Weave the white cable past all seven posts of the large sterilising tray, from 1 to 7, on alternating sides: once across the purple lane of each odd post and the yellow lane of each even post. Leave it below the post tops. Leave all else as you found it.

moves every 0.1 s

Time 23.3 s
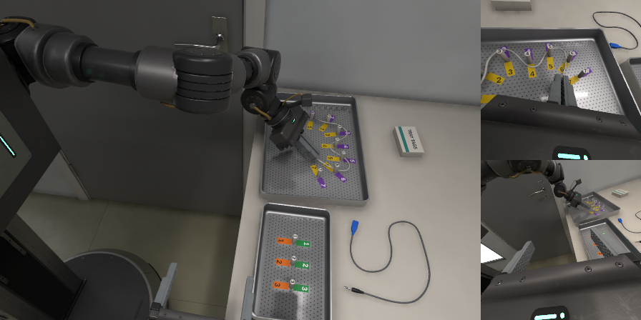C553 R486643304513527595599506485110e422641211 L545687396569565468458500409004e480604372

L494490483500492500500
L501482485500492500500
L505484485500493500500
L505491483500493500500
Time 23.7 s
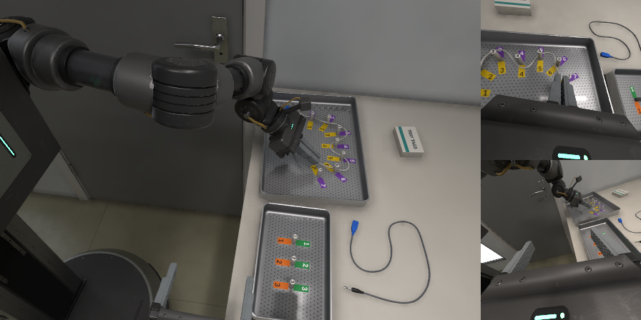C553 R486643304513527595599506485110e422641211 L544683390571565475467500406004e475599359

L506497480500492500500
L506499479500493500500e484491477
L505500478501495500500e489485487
L504501480e494485495
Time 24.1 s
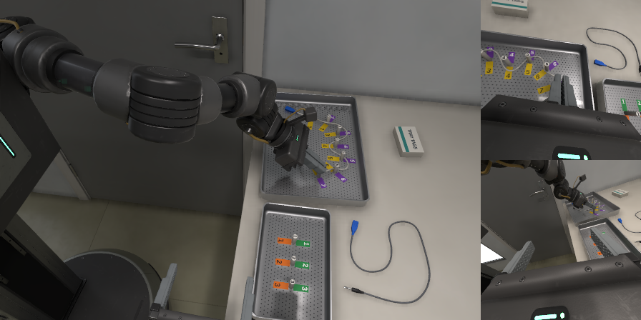C553 R486643304513527595599506485110e422641211 L546681382573565482476500403004e469595350

L501505487e497494497
L498509495
L498514500
L498517501
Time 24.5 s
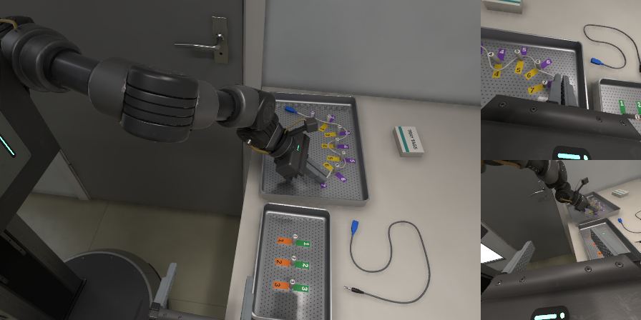C553 R486643304513527595599506485110e422641211 L547685378574566483477501403004e468596349

L499515501
L500511500499500500517
hold
L499502500500500500500
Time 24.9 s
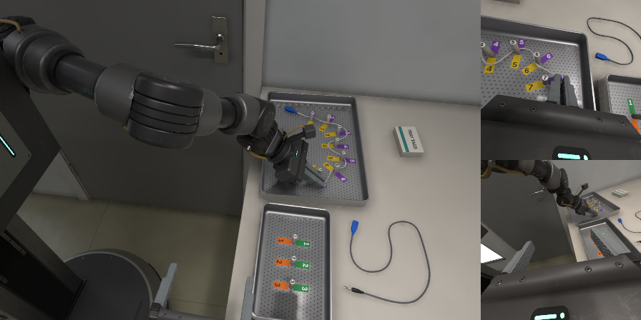C553 R486643304513527595599506484110e422641211 L547690378573566483478500403013e469599350

hold
hold
hold
hold
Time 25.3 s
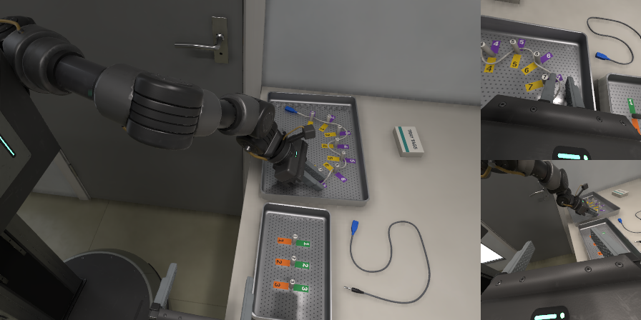C553 R486643304513527595599506485110e422641211 L546690378574566483477500403021e469599350

hold
L500486500
L499473500500500500505e496478500
L495465501e495470502
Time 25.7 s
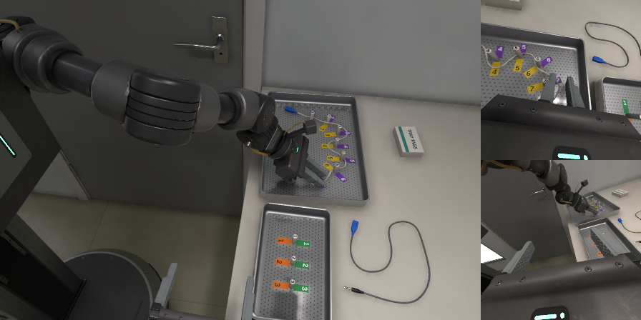C553 R486643304513527595599506485110e422641211 L546684378574566483478500403021e468595349

L490463502500500500518e493467502
L485459503e490456506
L480457504500500500513e489445515
L476456504e486440521
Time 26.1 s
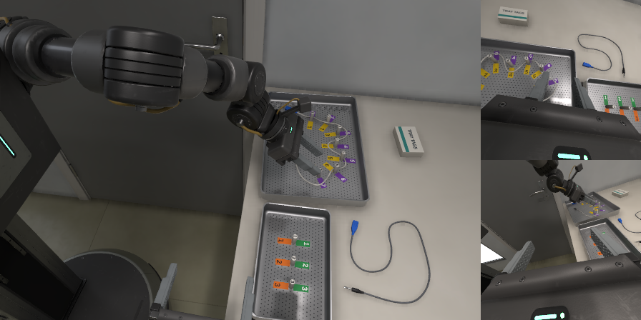C553 R486643304513527595599506485110e422641211 L540668379574565483478500402051e464577352

L477458504e483445521
L485474502e488466514
L495491501e496488507
L500500500e500498502
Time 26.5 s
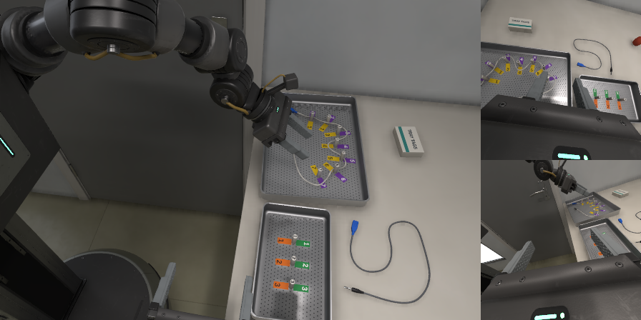C553 R486643305513527595599506485110e422641211 L534656380574565483478500403050e459562358

Le500500501
hold
hold
hold
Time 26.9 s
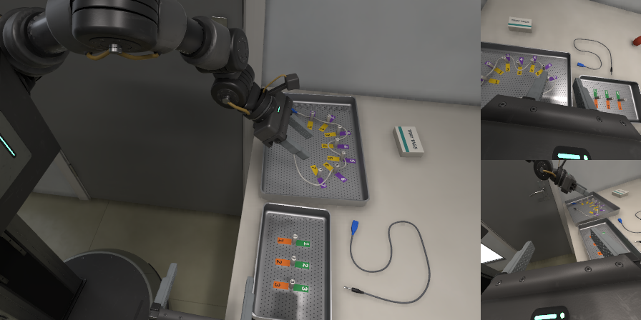C553 R486643304513527595599506485110e422641211 L534656380574565483478500403050e459562358

hold
hold
hold
hold
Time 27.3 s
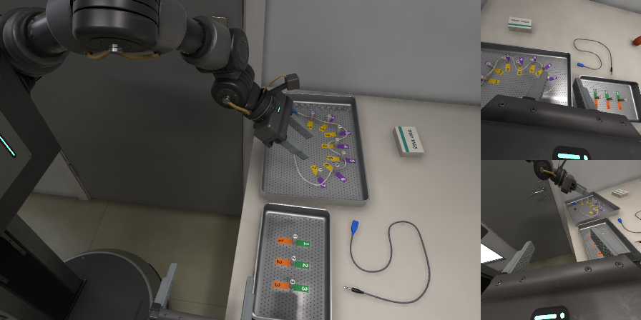C553 R486643304513527595599506485110e422641211 L534657380574565483478500403050e459562358

hold
hold
hold
hold
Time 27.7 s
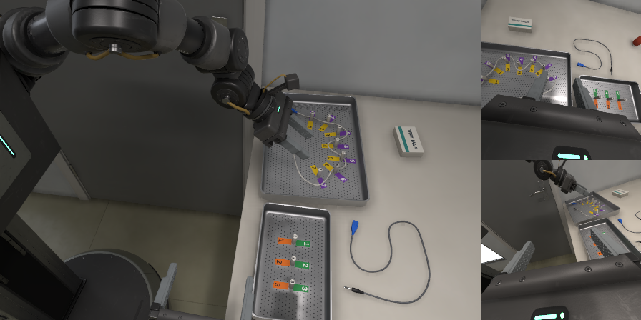C553 R486643304513527595599506485110e422641211 L534657380574565483478500403050e459562358

hold
hold
hold
hold
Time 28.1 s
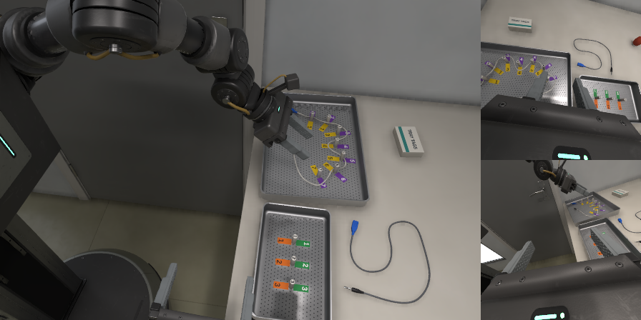C553 R486643304513527595599506485110e422641211 L534657380574565483478500403050e459562358

done
